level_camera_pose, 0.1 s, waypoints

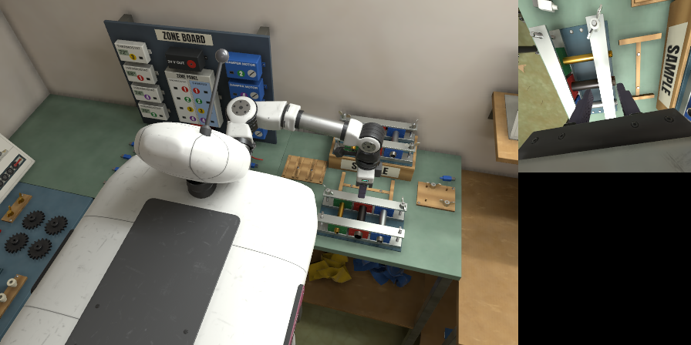R 238 1059 805, 0 100 0, 21 0 98, 44. Base. Camera 2034, -6 76 64, 100 8 0
R559765451500600500521500598044 B500500500

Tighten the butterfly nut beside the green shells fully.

R557765452500600500498500600044
